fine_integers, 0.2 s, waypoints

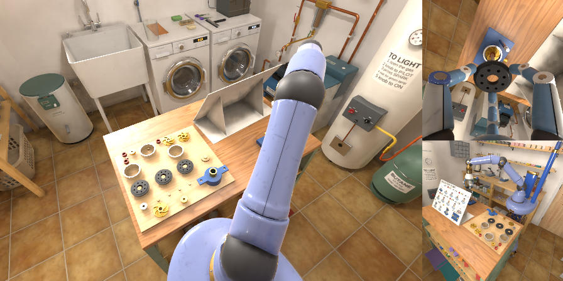R 423 -463 198, 0 0 -100, 100 4 0, 66, tips 0 -41 146, 35 21 146, -36 20 146. Base. Head -29 49. Camera 9 113 754, 58 -32 -75, -48 -88 0
42342,-46296,19828,-21785,-22630,-93,6637,0,-4089,14634,3504,2143,14618,-3639,2013,14632,0,0,0,-4989,8491

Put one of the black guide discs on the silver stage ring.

42350,-46307,16602,-21806,-22649,-86,5166,0,-3242,14479,2403,1574,14348,-2487,1461,14369,5,8,0,-4987,8491
